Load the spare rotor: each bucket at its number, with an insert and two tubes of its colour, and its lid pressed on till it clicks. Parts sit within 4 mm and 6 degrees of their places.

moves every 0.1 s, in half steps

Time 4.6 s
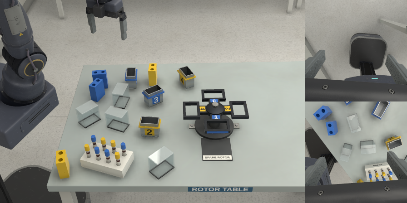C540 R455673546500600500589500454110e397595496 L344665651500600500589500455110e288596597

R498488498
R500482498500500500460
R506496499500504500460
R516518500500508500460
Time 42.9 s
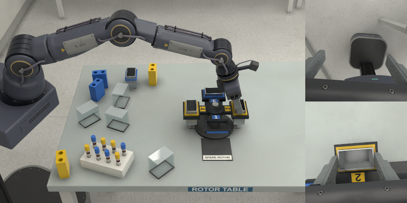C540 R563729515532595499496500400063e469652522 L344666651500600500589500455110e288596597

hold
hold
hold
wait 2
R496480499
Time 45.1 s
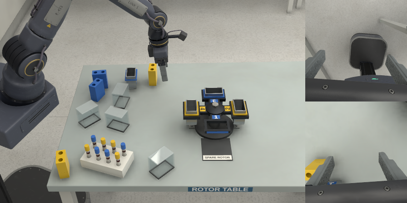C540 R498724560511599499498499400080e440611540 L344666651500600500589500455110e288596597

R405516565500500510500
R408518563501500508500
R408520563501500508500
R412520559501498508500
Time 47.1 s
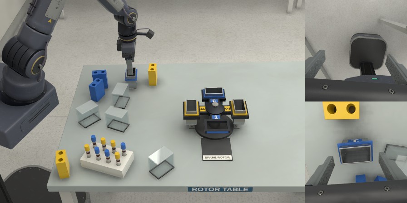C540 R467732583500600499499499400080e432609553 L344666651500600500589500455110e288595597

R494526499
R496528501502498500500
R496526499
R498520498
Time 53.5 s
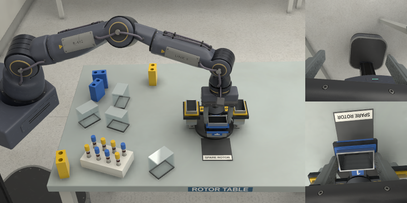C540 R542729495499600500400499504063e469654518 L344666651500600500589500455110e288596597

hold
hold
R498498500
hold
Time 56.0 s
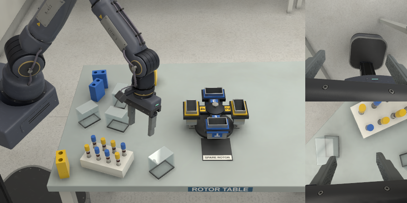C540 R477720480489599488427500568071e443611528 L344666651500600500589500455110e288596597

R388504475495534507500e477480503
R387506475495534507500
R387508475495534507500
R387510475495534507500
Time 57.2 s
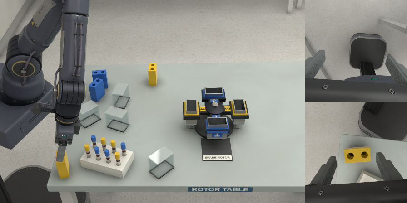C540 R415728467468595496485499599071e442610517 L344666651500600500589500455110e288595597

R490500497500502502500
hold
hold
hold
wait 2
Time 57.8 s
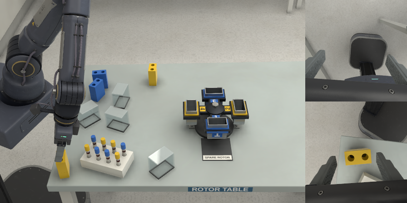C540 R415728467468595495485500599071e443611517 L344666651500600500589500455110e288595597

R500502498
hold
R498500500
hold
hold
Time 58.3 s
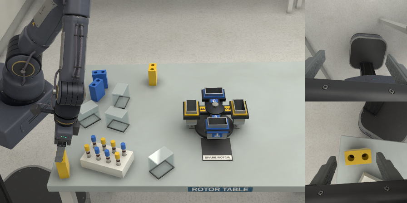C540 R415728467468595495485500599071e443611517 L344666651500600500589500455110e288595597

R498510502
R497520504
R497528504498498500500
R498530502
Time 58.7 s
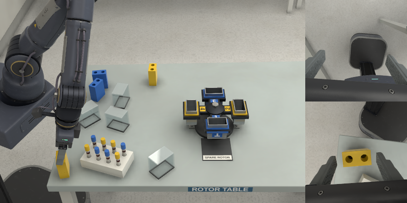C540 R415733467468595494484500599071e445614516 L344666651500600500589500455110e288595597

R498528502
R498522500
R498512500
hold
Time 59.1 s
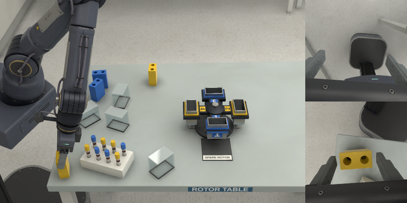C540 R415737468468595494484501599071e448617513 L344666651500600500589500455110e288595597

R498500500
R498500498500500498473
hold
R498498500
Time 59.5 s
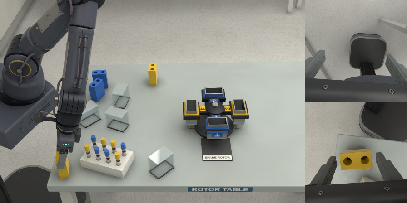C540 R415737467469595494484501599071e448617512 L344666651500600500589500455110e288595597

hold
hold
hold
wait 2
R502482500
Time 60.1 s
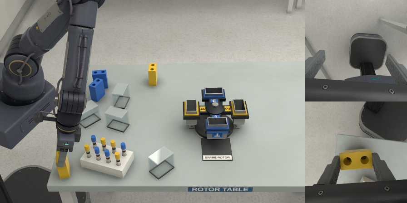C540 R415737467469595494484501599055e448617513 L344666651500600500589500455110e288595597

R506462501500496500500
R519442505500488500500
R531428509502480500500e435440545
R535428509502478502500e424440537
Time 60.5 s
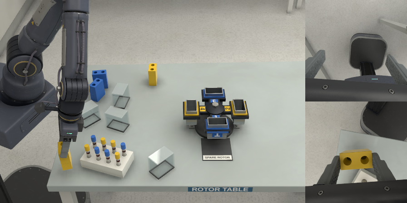C540 R419725469469595492475500597055e439607520 L344666651500600500589500455110e288595597

R531434507500480502500e432454534
R531440507500482500500e456476548
R541448510500476500500e477490557
R552458514500470500500
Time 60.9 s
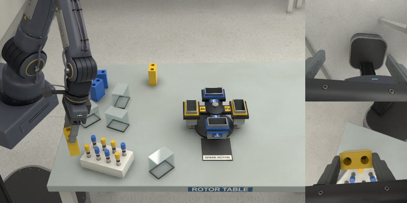C540 R427713471471595488461500592055e428601530 L344666651500600500589500455110e288595597

R558474517500466500500
R562490518500464500500
R566496516500462500500
R566496516502460500500
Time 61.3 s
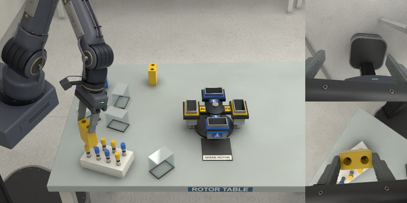C540 R441709475474595480438500578055e427601537 L344666651500600500589500455110e288595597

R564496518500462500500
R564496518500462498500
R566496518500462498500
R566496516500462500500
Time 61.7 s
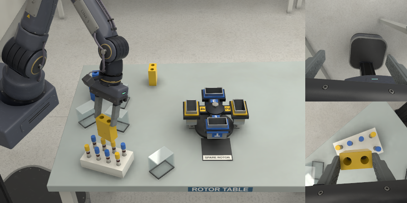C540 R455709479481595474418500557055e427601538 L344666651500600500589500455110e288595597

R564496516500462500500
R566496518502462498500
R566496518502462498500
R564496518500462500500
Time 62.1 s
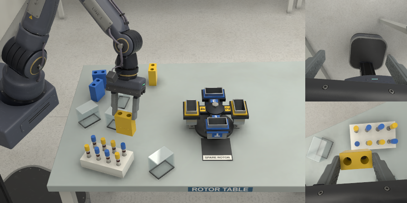C540 R470708483489595470405499532055e429602538 L344666651500600500589500455110e288595597

R564496520500464500500
R566494520500464500500
R564494518500462498500
R564496518500462498500
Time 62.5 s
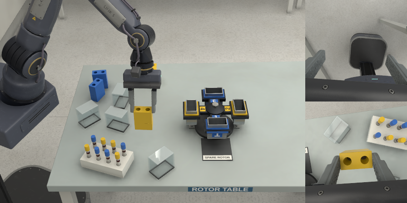C540 R484707487498595468400499505055e432604538 L344666651500600500589500455110e288595597

R566496520500462500500
R566494520500462500500
R566494520500462498500
R564494520500462498500
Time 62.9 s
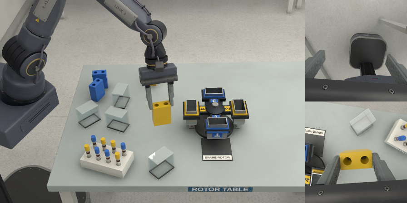C540 R498707492507595469403499477055e436607537 L344666651500600500589500455110e288595597

R566496520500462500500
R564496520500464500500
R565494522502462498500
R563494522502462498500
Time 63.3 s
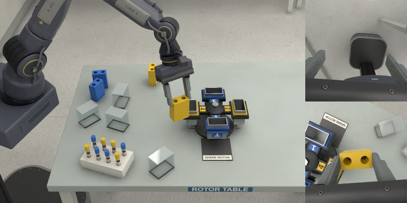C540 R513706496515595472413499450055e441610536 L344666651500600500589500455110e288595597

R563494522500462500500
R565494522500462500500
R563494522500464498500
R563494522500462498500
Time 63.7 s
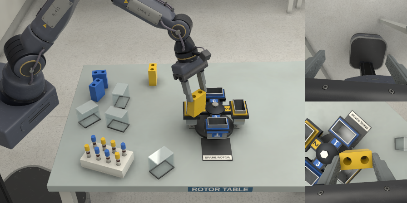C540 R527706501522595477430499428055e447615534 L344666651500600500589500455110e288595597

R563494522500462500500
R563496522500462500500
R563496524500462498500
R563496524500462498500
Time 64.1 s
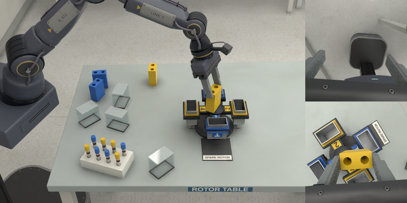C540 R542705506528595485453499412055e453622531 L344666651500600500589500455110e288595597

R561498521500462498500
R561502521502462498500
R561504521502464500500
R559506521500466500500
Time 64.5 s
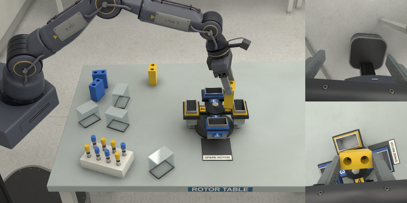C540 R555706511530595493479500402055e462634527 L344666651500600500589500455110e288595597

R548506519500472498500
R532504513500480498500
R515500506500488498500
hold
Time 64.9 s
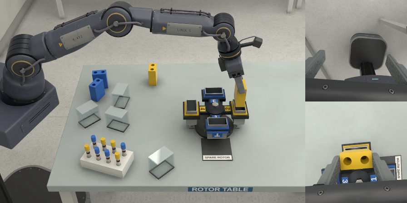C540 R563708514531595498495500400055e467646524 L344666651500600500589500455110e288595597

R498494500
hold
hold
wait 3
R496496499
